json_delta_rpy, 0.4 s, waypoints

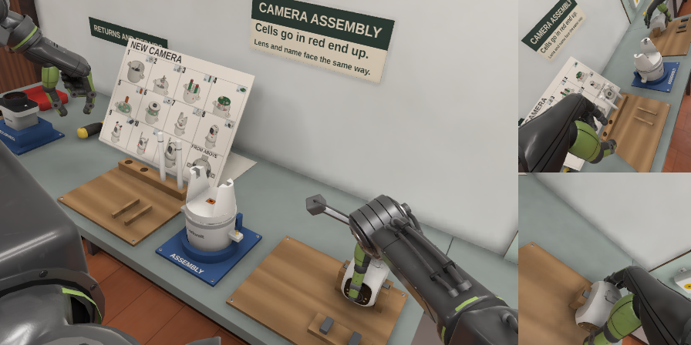R 558 -154 58, 0 0 -100, 98 21 0, 96, tips 15 -10 123, 21 100 126, 4 104 125, -12 105 122, -28 102 103. L 313 407 236, 0 1 -100, -92 39 0, 15, tips 15 -26 124, 15 -68 126, 6 -43 74, -10 -40 66, -21 -39 60. Base. Camera 26 -361 608, 61 56 -55, 71 -70 7

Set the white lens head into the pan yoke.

{"right": {"position": {"x": 0.7, "y": -0.2, "z": -0.3}, "rotation": {"roll": 0.0, "pitch": -0.1, "yaw": 0.0}, "grip": 0.89, "thumb": {"thumb_x": 0.0, "thumb_y": 8.9, "thumb_z": 1.0}, "index": {"index_x": 0.0, "index_y": -1.0, "index_z": -1.0}, "middle": {"middle_x": 0.1, "middle_y": -5.1, "middle_z": 0.0}, "ring": {"ring_x": 0.0, "ring_y": -4.0, "ring_z": 0.0}, "little": {"little_x": 0.0, "little_y": -4.0, "little_z": 2.0}}, "left": {"position": {"x": -0.6, "y": 0.6, "z": -0.2}, "rotation": {"roll": 0.2, "pitch": 0.1, "yaw": -0.2}, "grip": 0.17, "thumb": {"thumb_x": -0.1, "thumb_y": -0.1, "thumb_z": 0.0}, "index": {"index_x": -0.2, "index_y": 0.1, "index_z": 0.0}, "middle": {"middle_x": -0.1, "middle_y": -0.2, "middle_z": 0.3}, "ring": {"ring_x": 0.0, "ring_y": 0.1, "ring_z": -0.1}, "little": {"little_x": 0.3, "little_y": 0.0, "little_z": 0.0}}, "base": {"forward": 0.1, "left": 0.1, "turn_left": 0.0}}
